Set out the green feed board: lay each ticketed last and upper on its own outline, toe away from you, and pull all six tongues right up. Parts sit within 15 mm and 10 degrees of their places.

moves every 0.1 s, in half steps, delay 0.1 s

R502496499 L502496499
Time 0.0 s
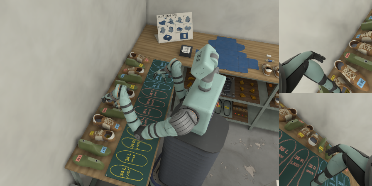C546 R540779559500600500413500548081t513490603i518589604m503590605e587795520 L453766485500600500587500451081t513510603i518411604m503410605e504776434

B497502506
B491507521
L504496494 B483513538
B478517551
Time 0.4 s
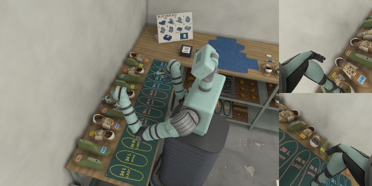C546 R537779555500600499411501545081t513490603i518589604m503590605e586795517 L453767478500600499589499455081t513510603i518411604m503410605e505776430

B475519556
B477518551
B483513539
B492506520
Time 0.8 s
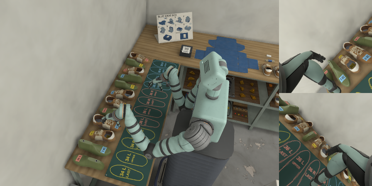C546 R530778530500600501405500530081t513490603i518589604m503590605e583795504 L459766441500600500595500470081t513510603i518411604m503410605e517776406

hold
hold
hold
hold
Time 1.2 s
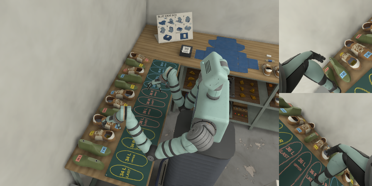C546 R528779531501600500404501528081t513490603i518589604m503590605e583795502 L459767440501600499596499472081t513510603i518411604m503410605e520776401

hold
hold
hold
hold
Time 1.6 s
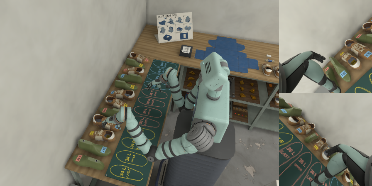C546 R528778529500600500404500528081t513490603i518589604m503590605e583795502 L459766438500600500596500472081t513510603i518411604m503410605e520776401

hold
R503502501e500504500 L503500501
R504510499e499512498 L504508499e491506480
R503520497e497522499 L503520497e487516475
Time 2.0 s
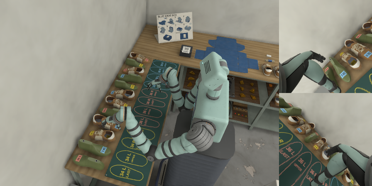C546 R528779530500600500404500528081t513490603i518589604m503590605e583795502 L459767439500600500596499472081t513510603i518411604m503410605e520776401

R499534498499500498500e496532499 L501528497e490530489
R498546501499500496500e499542503 L500536500e494542500
R499558503499500496500e510550516 L501544502e496548501
R499564503499500496500e519554523 L503550501e498552501
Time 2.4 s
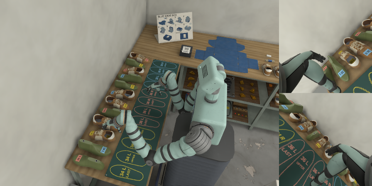C546 R528788530502600499404502528081t513490603i518589604m503590605e583802503 L459775439500600500596499472081t513510603i518411604m503410605e518782397

R499560503499500496500e512552517 L503546501e496550501
R500552500499500496500e501546504 L502538499500500500500e494546506
R499550498499500496500e498544501 L501536497e492546507
R499552498499500496500e499546504 L502538499e494546506
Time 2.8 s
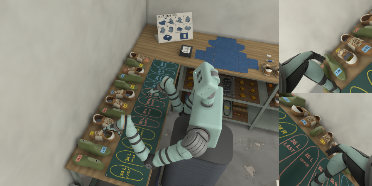C546 R527801530505600499404505528081t513490603i518589604m503590605e586814506 L459785439501600499596499472081t513510603i518411604m503410605e518794398

R498556501499500496500e502548506 L503540501e494548506
R499552503499500496500e495546498 L503536501499500498500e493548509
R501554502498500494500e497546499 L502536499e493546509
R500554500e499544503 L502536499e491546505
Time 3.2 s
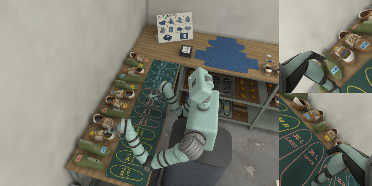C546 R527813530508600497404509528081t513490603i518589604m503590605e586824506 L459794439501600500596499472081t513510603i518411604m503410605e517804399

R500556500499500496500e501548504 L502538499e489548500
R500554500498500494500e493546498 L502536499e487548498
R500556500498500494500e496546499 L502538499e486546496
R498560501498500494500e501548504 L502538499e485546495
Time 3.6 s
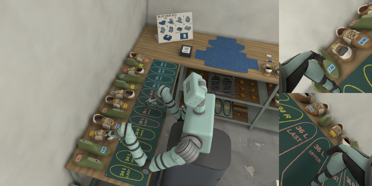C546 R526828530513599496405514528081t513490603i518589604m503590605e586834506 L459804439501600499596498472081t513510603i518411604m503410605e514815400

R500560500500500494500e499548504 L504536499e485546495
R502564499499500492500e500548500 L502536499e483546495
R499588503495500485500m501500504e511552507 L497540503e482548498
R492502503499500498500m501498504 L491504503
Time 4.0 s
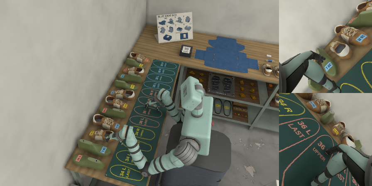C546 R527833530511599497405512528081t513490603i518590604m503591602e585842506 L460809439501600500596499472081t513510603i518411604m503410605e512823399

Rm501499505 L494500502500500500500
hold
Rm500499501
hold
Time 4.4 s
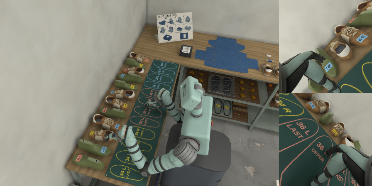C546 R526833530510599498405510528081t513490603i518589604m504590606e586842507 L459809439501600500596499472081t513510603i518411604m503410605e512823399

Rm499499500 L498498501e495496487
Le488490472
L500498500e488488466
Rm500501500 Le490490472
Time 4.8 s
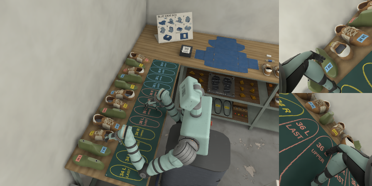C546 R525833530510599498405511528081t513490603i518589604m503588605e585842507 L459810439501600500596499472081t513510603i518411604m503410605e511822396

Rm501502500
hold
hold
hold
R501500502e501496508 L503492501e496490489
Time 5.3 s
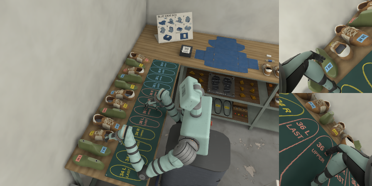C546 R526833530511599498405511528081t513489603i518589604m503589605e585842506 L459809439501600500596499472081t513510603i518411604m503410605e509820393

R501486502e512484540 L503476501501500502500e488458460
R502466499m500502501e526464574 L504458501e486424437
R504450499500500500500m500500501e529448589 L506446498e487400433
R506442498m500499500e526438599 L506444498e486392437
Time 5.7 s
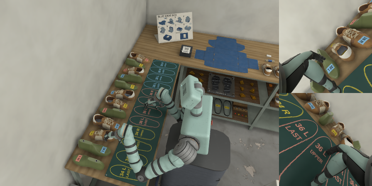C546 R525829531512599498405512528081t513489603i518589604m504590605e587839514 L459805439500600500596500472081t513510603i518411604m503410605e507811385

R504450501e524434593 L504452499e494402451
R501458502497500499500e519438561 L500458500e497408461
R500466500e515448524 L501468502e500412464
R502478499e519460506 L500482500e503424467
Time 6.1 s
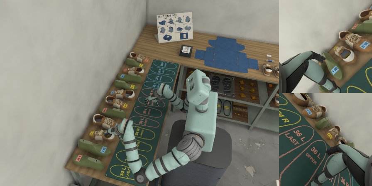C546 R526819530512599498405512529081t513489603i518589604m504589605e593825532 L459794439500600500596500472081t513510603i518411604m503410605e505788373

R502492499e511480502 L501496497501500497500e500454477
Re503496501 Le497484491
hold
hold
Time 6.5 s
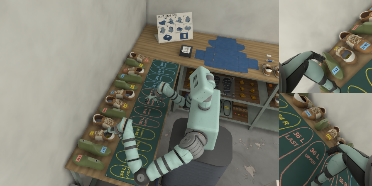C546 R526816530512599497405513528081t513489603i518589604m504589605e596820533 L459792439501600500596499472081t513510603i518411604m503410605e505778368

R502496499
R502492499495504504500 L497484503506498506500
R495484504484516510500 L482462510519494517500
R483468512476530521500 L465432521532490531500
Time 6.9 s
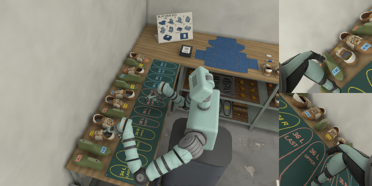C546 R525816531512599496405512529081t513489603i518589604m504589605e596820532 L458792439501600501596500472081t513510603i518411604m503410605e505778368

R469446521471540533500 L445398530544484546500
R458422538475544545500 L436374529550484557500
R452400561486544551500 L438362524548488564500
R451384577496544554500 L445358517539490569500
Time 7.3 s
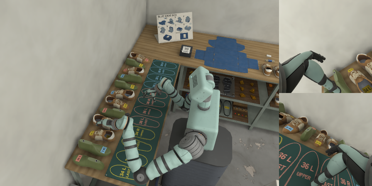C546 R518805535484596476415499553081t513489603i518589604m504589605e592820530 L446771446468590529592537488081t513510603i518411604m503410605e504779371

R455378584501544557500 L452360515530492572500e491492518
R460378586505542556500 L462370513518496574500e490486514
R466376584507538555500 L472382512505498575500e489484512
R471372580511534555500 L481400517495502572500e488482508
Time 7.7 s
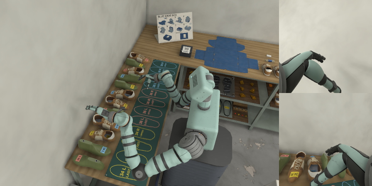C546 R507782551445582485439473575081t513489603i518589604m504589605e582816536 L434743449432559543567574504081t513510603i518411604m503410605e502777375

R473370579515532556500 L488416527486512569500
R476368576519530555500 L496440537480524558500
R478364569526528555500e469462538 L506468547478538540500
R479366560533526552500e475460543 L511490549480548522500
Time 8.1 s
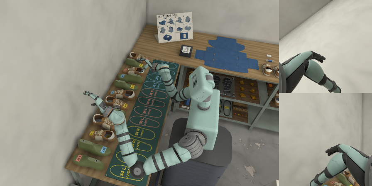C546 R499751572414550511479447582081t513489603i518589604m504589605e573809543 L429721456414518548517598494081t513510603i518411604m503410605e500772375

R476370547543522549500e478460540 L515504548488556508500
R471384527549514544500e482462534 L514518546487558498500
R463404504553502536500e490466531 L515532542477554495500
R459424480552488528500 L517548536468552494500
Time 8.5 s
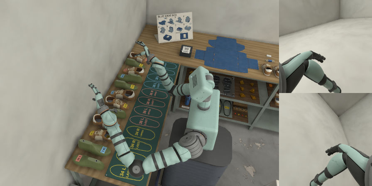C546 R492722583406510533514424564081t513489603i518589604m504589605e568800552 L432722468437519576503598478081t513510603i518411604m503410605e498766375

R456444458550474523500 L521564537457552492500
R452464443545462518500 L520580533444550490500
R453478432536452517500 L514594523433544492500
R455492425531446515500 L507602508427536496500
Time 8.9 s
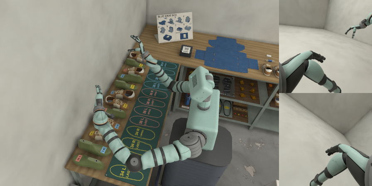C546 R483710577403485519521411539081t513489603i518589604m504589605e567794557 L436735476466542584495589454081t513510603i518411604m503410605e495751376

R457508420530444508500 L500604494422526502500
R457524413537444498500 L494600483418518508500
R459540408552450484500 L490592472417512510500
R461558406561454474500e507424555 L489576468424508508500
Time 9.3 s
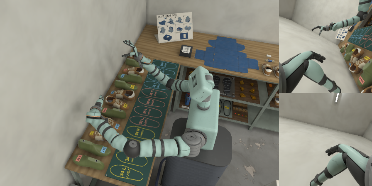C546 R472710556407480470514403522081t513489603i518589604m504589605e564789559 L437763475484586549479545413081t513510603i518411604m503410605e493737388

R463574407563454469500e494416542 L492552471439504507500
R464586409565456467500e482410532 L495530479460500506500
R468594414566462464500e471408519 L500512489
R468598422567468462500e461410503 L502502495496500499500
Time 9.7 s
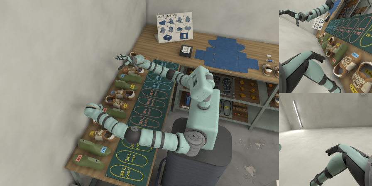C546 R463727535422518440494403477081t513489603i518589604m504589605e563772569 L434776468480598507474502403081t513510603i518411604m503410605e493731401

R472602433571472460500e451412487
R474606445573478460500 L506498498
R477602457573482462500
R480596467573486462500
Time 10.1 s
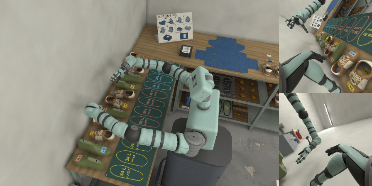C546 R457752521447567448480431431081t513489603i518589604m504589605e553754567 L434777468481598505474500403081t513510603i518411604m503410605e493730402

R482590479573490462500
R485574488568494465500
R490550495555500474500
R496526499537502485500
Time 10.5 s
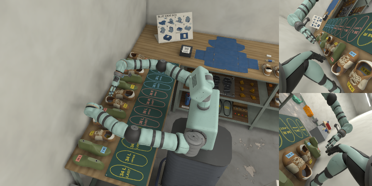C546 R454771517471594483475476406081t513489603i518589604m504589605e540740554 L434777468481598505474500403081t513510603i518411604m503410605e493730402

R500508500
R504500499504500499500
hold
hold
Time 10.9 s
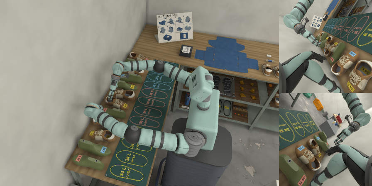C546 R452777518481598505473500404081t513489603i518589604m504589605e536737548 L434777468481598505474500403081t513510603i518411604m503410605e493730402

hold
hold
R505494496 L507496495
R508494497
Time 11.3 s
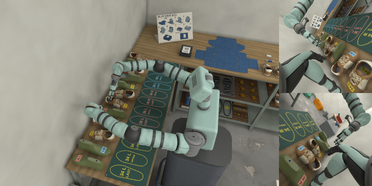C546 R452777518481598505473500404081t513489603i518589604m504589605e536737548 L434777468481598505474500403081t513510603i518411604m503410605e493730402

L506494498
L506496500
hold
hold
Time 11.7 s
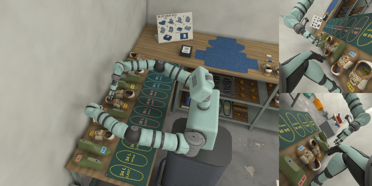C546 R453777518481598505473500404081t513489603i518589604m504589605e537737548 L434776468481598505474500403081t513510603i518411604m503410605e493730401

R504502499 L504504499e498516505
R502516499e492520496 L504516499e492528503
R502532499499500498500e490534501 L502532499e489540500
R501544497e490544508 L500544500e486548496
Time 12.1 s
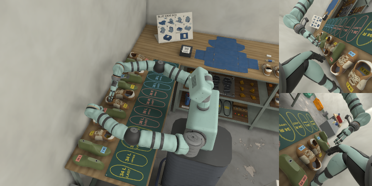C546 R453779518481598505473500404081t513489603i518589604m504589605e537739549 L434778468481598505474500403081t513510603i518411604m503410605e493732400

R500550500e491550512 L499550498e485552493
R502540499e491544512 L502538499e487542492
R504530499e493538511 L506530498500500500500e487536494
R506526498e491536510 L508526497e488536496
